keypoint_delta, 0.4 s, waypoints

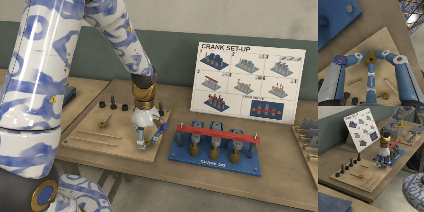R -43 518 572, 0 100 0, -98 0 -21, 24, tips 0 -20 146, 18 10 146, -16 10 146. Base. Camera 537, 0 54 84, 100 0 0

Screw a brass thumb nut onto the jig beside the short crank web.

R503476501484501495512500501t500510496i487493494m512492494 B500500500
